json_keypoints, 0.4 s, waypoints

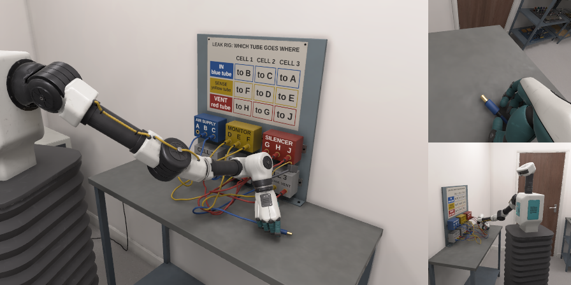R 244 -741 7, 21 -24 -95, -97 -17 -17, 10, tips 17 29 106, 17 66 108, 6 43 75, -10 40 66, -21 39 60. Base. Camera -641 -739 636, 91 22 -36, 24 -97 1
{"arm": {"points": [219.2, -712.2, 121.3, 259.2, -738.0, 10.1, 229.8, -743.1, 4.8], "thumb": [17.3, 29.0, 106.1], "index": [17.4, 65.5, 107.6], "middle": [6.5, 43.1, 74.7], "ring": [-10.2, 40.3, 66.1], "little": [-21.1, 39.3, 59.8]}, "base": [0.0, 0.0, 0.000]}

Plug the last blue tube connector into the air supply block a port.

{"arm": {"points": [221.0, -710.7, 107.9, 261.0, -737.1, -3.2, 231.4, -742.1, -8.4], "thumb": [16.6, 28.1, 106.8], "index": [17.1, 65.9, 107.3], "middle": [6.5, 42.9, 75.2], "ring": [-10.4, 40.0, 65.6], "little": [-20.8, 39.4, 59.9]}, "base": [-0.1, -0.2, 0.000]}
